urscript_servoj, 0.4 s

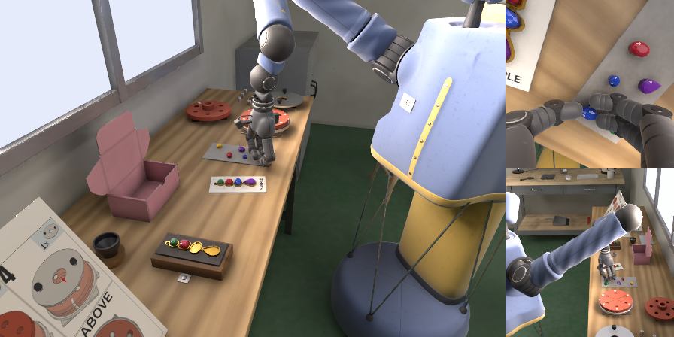R joints 130 27 -125 127 -63 20 -89, 598 -135 831, -1 -9 -100, 2 -100 9, 12, tips 0 -21 159, 15 8 159, -15 19 161. Torso joints 468. Base. Camera 912 733 1361, -27 -81 -52, -95 32 0
servoj([2.2695, 0.4789, -2.1893, 2.2138, -1.1072, 0.3510, -1.5596])
rq_move(234)
set_thumb([0.000, -0.021, 0.159])
set_index([0.015, 0.008, 0.159])
set_middle([-0.015, 0.019, 0.161])
set_torso([0.468])
set_base([0.000, 0.000, 0.0000])

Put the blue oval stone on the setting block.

servoj([2.3328, 0.4847, -2.1227, 2.2230, -1.1191, 0.3483, -1.4265])
rq_move(255)
set_thumb([0.000, -0.019, 0.157])
set_index([0.015, 0.009, 0.159])
set_middle([-0.015, 0.015, 0.159])
set_base([0.000, 0.000, -0.0004])
